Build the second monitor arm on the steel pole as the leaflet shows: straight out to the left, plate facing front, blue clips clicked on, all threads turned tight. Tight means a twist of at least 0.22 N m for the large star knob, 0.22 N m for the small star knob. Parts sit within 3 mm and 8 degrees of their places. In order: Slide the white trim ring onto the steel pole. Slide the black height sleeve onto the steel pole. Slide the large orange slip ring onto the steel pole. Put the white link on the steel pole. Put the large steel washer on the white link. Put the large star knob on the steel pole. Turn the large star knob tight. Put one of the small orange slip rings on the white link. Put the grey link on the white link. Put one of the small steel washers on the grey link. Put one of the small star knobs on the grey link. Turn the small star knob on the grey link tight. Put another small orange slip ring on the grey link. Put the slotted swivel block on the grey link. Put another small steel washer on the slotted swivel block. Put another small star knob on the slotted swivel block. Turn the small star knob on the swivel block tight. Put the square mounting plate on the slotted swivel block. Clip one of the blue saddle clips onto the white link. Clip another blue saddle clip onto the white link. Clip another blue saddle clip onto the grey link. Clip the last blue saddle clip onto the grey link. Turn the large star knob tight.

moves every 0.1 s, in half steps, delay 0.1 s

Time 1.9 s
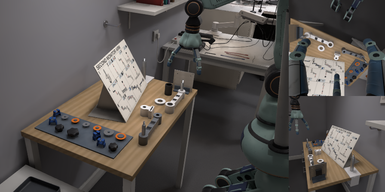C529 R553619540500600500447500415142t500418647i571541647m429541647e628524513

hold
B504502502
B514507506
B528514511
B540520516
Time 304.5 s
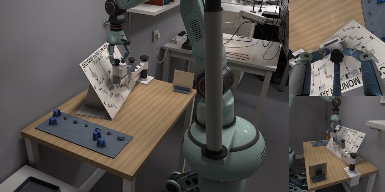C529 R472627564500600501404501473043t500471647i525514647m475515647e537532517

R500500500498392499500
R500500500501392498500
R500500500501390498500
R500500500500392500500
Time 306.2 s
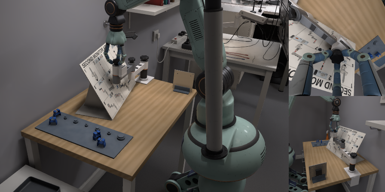C529 R472627564501600501470501405028t500478646i520511646m481512646e537532518

R500500500500576500500
R500498500500546500500
hold
hold
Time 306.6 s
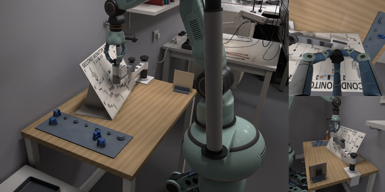C529 R472627564501600501432501427028t500478646i520511646m481512646e537532518

R501500498500504500500
R501500498500526500500
R500498500500550500500
R500498500500560500500
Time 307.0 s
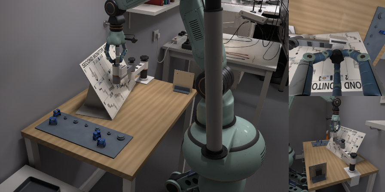C529 R472627564501600501423501437028t500478646i520511646m481512646e537532518

R500500500502558501500
R500500500500538500500
hold
hold
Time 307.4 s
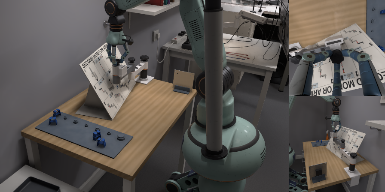C529 R472627564501600501406501466028t500478646i520511646m481512646e537532518

R501498498
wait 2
R500498500502526501500
R500498500502552501500
R498498499500562500500
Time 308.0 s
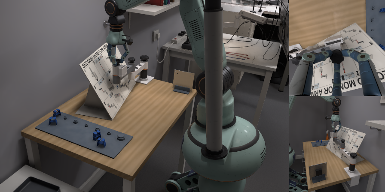C529 R472627564501600501404501473028t500478646i520511646m481512646e537532518

R498500499499558502500i467483477m531480477
R500500500499536502500
R501498498
hold
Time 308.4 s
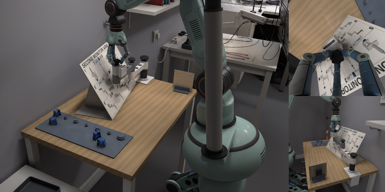C529 R472627564500600501401500511028t500478646i520511646m481512646e537532518

hold
hold
R500498500500526500500
R500498500500552500500
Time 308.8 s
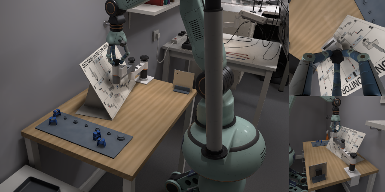C529 R472627564500600501401500514028t500478646i520511646m481512646e537532518

R501498498500562500500
R501498498500556500500
R501498498500536500500
hold
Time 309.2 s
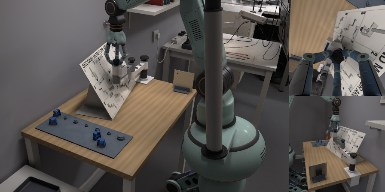C529 R472627564500600501415500553028t500478646i520511646m482512646e537532518

hold
hold
hold
R500498500500524500500
R500498500500550500500i466484477m530478477
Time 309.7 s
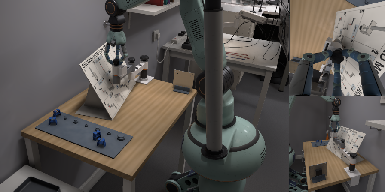C529 R472627564500600501418500557029t500478646i520511646m482512646e537532518

R498500499500558500500
R501500498500554500500
R501498498500536500500
hold
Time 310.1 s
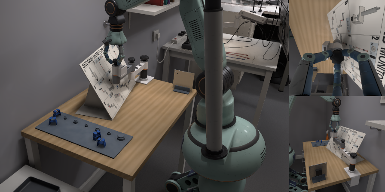C529 R472627564500600501448500585029t500478646i520511646m482513646e537532518

hold
hold
hold
R500498500500546500500
R500498500502586501500
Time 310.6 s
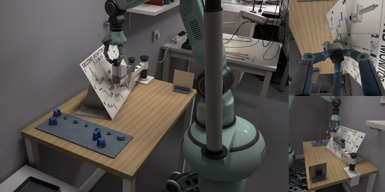C529 R472627564500600500460500592029t500478646i521510646m482513646e537532518

R501498498502562501500i465486477m529476477
R501498498500524500500
Ri462489477m526473478
hold
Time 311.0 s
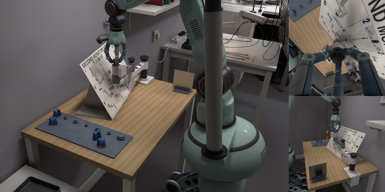C529 R472627564500600501486499599029t500478646i522509646m484515646e537532518

hold
R501498498500534500500i461490476m525472477
R501498498500558500500
R501498498500544500500
Rt501525487i460491476m524471477
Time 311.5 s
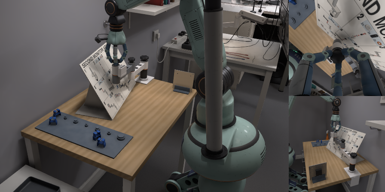C529 R472627564500600501506499600029t500478646i522509646m484515646e537532518

hold
Rt501525487i460492476m524470477
hold
Rt501525487i459493476m523469477
hold
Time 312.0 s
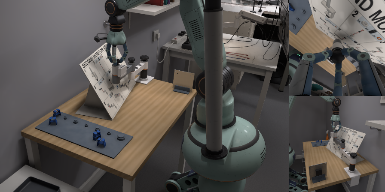C529 R472627564500600501513499599029t500478646i522509646m484515646e537532518

hold
R500498500500530500500t501525487i459493476m523469477
R500498500500552500500t501525487i459493475
R501498498500540500500t501525487i459494475m523468477
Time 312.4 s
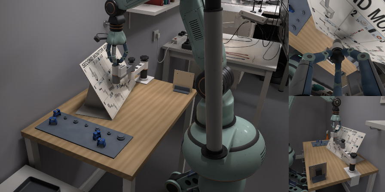C529 R471627564500600501520499598029t500478646i522509646m483514646e537532518

R502500499500518500500t501525487
Rt501525487
Rt501525487i462496477m526466475
Rt501525487i464497478
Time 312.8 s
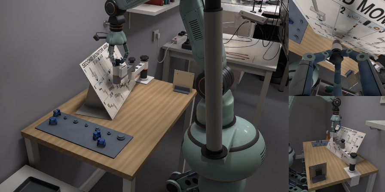C529 R471627564500600501536499593028t500478646i518508645m480515647e537532518

Rt501525486i464498478m527466474
Rt501525486
R500498500t501525486m527465474
R500498500501508502500t501525487i464498478
R500498500501532502500t501525487
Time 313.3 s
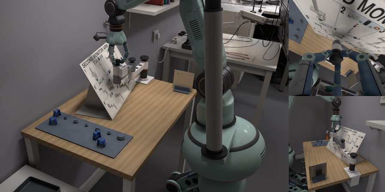C529 R471627564500600501537499593028t500478646i517508645m479515647e537532518

R502498499500554500500t501525487i464499479m527464474
R501498498500542500500t501526486i473489482
Rt501529484i500482499m523473477
Rt500520489i504483501m521502491
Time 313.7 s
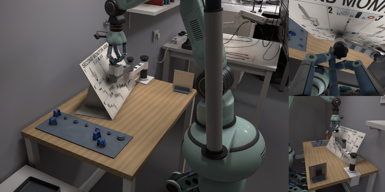C529 R472627564500600501559499581013t500486643i486509629m492490636e537532517

R501502502500502500500
R500500500t500498504i516500513m496515510
Rt500504503i515500511m497513509
Rt500508502i511499509m498512508
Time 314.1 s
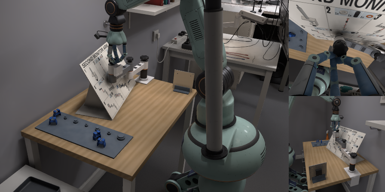C529 R472627564500600501560499580003t500488646i500507643m490499644e537532517

Ri505496504m502505503
R498500499i501496502m505500500
Ri500495501m506498500
Rm507498499
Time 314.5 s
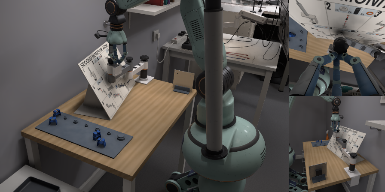C529 R472626564500600501560499580001t500494648i503507647m490505648e538532517

Rt500509496i493491495m511495494
Rt500516490i483485486m520490485
Rt500519488i479483482m524487482
Rt500517490i481484485m522489485
Rt500510494i490489491m514493491
R500492500t500503498i498494497m505498497
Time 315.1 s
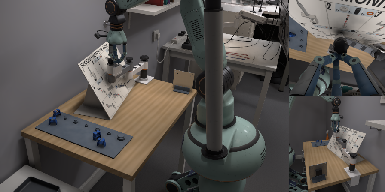C529 R472626564500600501560499580000t500496647i502506647m492503647e538532517

R500478500t500502498i498496497m505498497
R500472500t500499499i501498499m501500498
R500474500t500488500i511504500m492505499
R499478502t500478500i520509501m484510500
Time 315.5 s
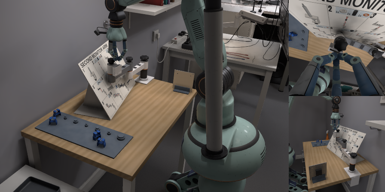C529 R472622564500600501560499580001t500493647i504506646m490503647e539532517

R500482500t500478500i521510501m483511501
R500488500m489508501
Rt500495500i507503500m495504500
Ri502500500
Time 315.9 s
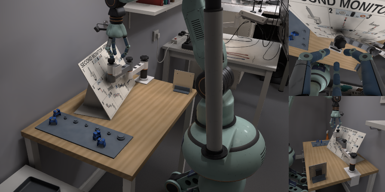C529 R472619564500600501560499580043t500470646i525516647m474514647e539531516

hold
Rt500501500m501500500
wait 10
R500490500500478500500
R498482501500454500500
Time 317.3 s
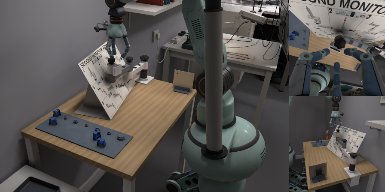C529 R472618564500600501559499581043t500470647i526515647m475515647e539531516

R493478504500440500500
R490480505498432499500
R485484508498432499500
R481490509500432500500
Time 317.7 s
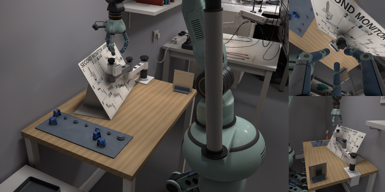C529 R470613565500600501509499600043t500470647i526515647m475515647e539532517

R479500508500432500500
R481510509500432500500
R485516508500432500500
R490520505500436500500
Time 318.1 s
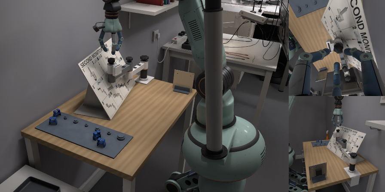C529 R466614567500600501465499594043t500470647i526515647m475515647e536533518

R495522503500452500500
R498522499499468502500
R500520500500484500500
R500514500500496500500
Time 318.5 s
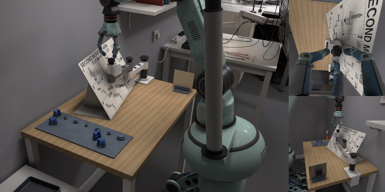C529 R465619567500600501436499577043t500470647i526515647m475515647e534534520

R500508500
hold
hold
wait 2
R500510500
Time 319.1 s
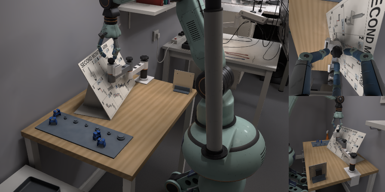C529 R465620567500600500436499577043t500470647i526515647m475515647e534535520

R502520499
R502522499
R500518500
R500516500
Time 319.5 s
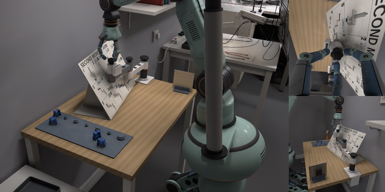C529 R465624567500600500436500577043t500470647i526515647m475515647e533535520

R500512500
R500506500
hold
hold
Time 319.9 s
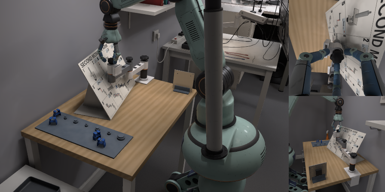C529 R465626567500600500436500577043t500470647i526515647m475515647e532535521

Rt500505500i495497500m505497500
hold
Rt500505500i495497500m505497500
Rt500505500i495497500m501500500
Rt500501500i498498499m502499499
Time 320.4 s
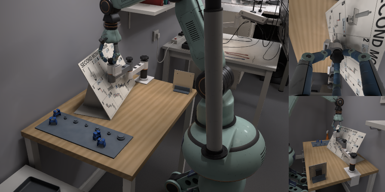C529 R465626567500600500436499577034t500475647i522513647m478513647e533535521

Rt500511496i486491493m515491493
Rt500519491i476486486m525485486
Rt500520490i475486485m526485485
hold
Rt500518491
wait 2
R507500498
R512500495500496500500
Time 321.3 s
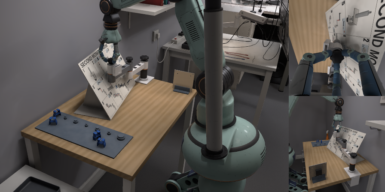C529 R465626567500600500436499577030t500478646i520511646m479512646e533535521

R515500492500494500500
R517500493498494499500t500520490i472486483m528485483
R517498493498496499500t500519491i473487484m527485484
R515498492500496500500
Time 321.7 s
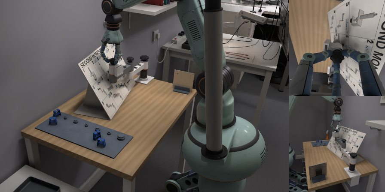C529 R468627566500600500434500575030t500478646i520511646m479512646e535534519

R514500494500494500500t500517491i475488485m526486485
R512500493t500517492i475488486
R507498496501498498500
hold
